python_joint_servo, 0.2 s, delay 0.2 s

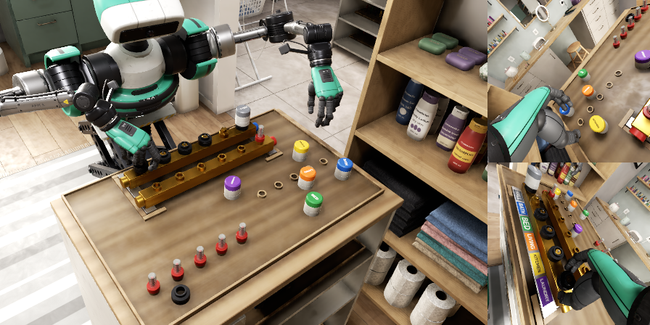R joints 152 81 -115 141 99 -62 21, 400 -154 942, 0 1 -100, 74 67 0, 46, tips 15 18 124, 24 77 125, 7 79 126, -10 41 59, -22 41 53. L joints 135 70 -96 98 97 -73 11, 575 307 1023, 0 -1 -100, -94 33 0, 47, tips 15 -16 124, 24 -78 125, 6 -78 125, -10 -40 66, -21 -39 59. Torso joints 131. Base. Camera 1216 -487 1707, -57 49 -66, 60 80 6
right.servo_j([2.657, 1.409, -2.004, 2.469, 1.719, -1.085, 0.360])
right.gripper.move(0.046)
right.move_thumb(0.015, 0.018, 0.124)
right.move_index(0.024, 0.077, 0.125)
right.move_middle(0.007, 0.079, 0.126)
right.move_ring(-0.010, 0.041, 0.059)
right.move_little(-0.022, 0.041, 0.053)
left.servo_j([2.361, 1.224, -1.668, 1.717, 1.693, -1.281, 0.187])
left.gripper.move(0.047)
left.move_thumb(0.015, -0.016, 0.124)
left.move_index(0.024, -0.078, 0.125)
left.move_middle(0.006, -0.078, 0.125)
left.move_ring(-0.010, -0.040, 0.066)
left.move_little(-0.021, -0.039, 0.059)
torso.move(0.131)
base.move(0.000, 0.000, 0.000)

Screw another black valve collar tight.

right.servo_j([2.595, 1.405, -1.978, 2.382, 1.919, -1.060, -0.061])
right.gripper.move(0.047)
right.move_thumb(0.015, 0.016, 0.124)
right.move_index(0.024, 0.078, 0.125)
right.move_middle(0.007, 0.078, 0.126)
right.move_ring(-0.010, 0.040, 0.065)
right.move_little(-0.021, 0.039, 0.058)
left.servo_j([2.361, 1.223, -1.668, 1.716, 1.693, -1.281, 0.186])
left.gripper.move(0.048)
left.move_thumb(0.016, -0.015, 0.124)
left.move_index(0.024, -0.079, 0.125)
left.move_little(-0.021, -0.039, 0.060)
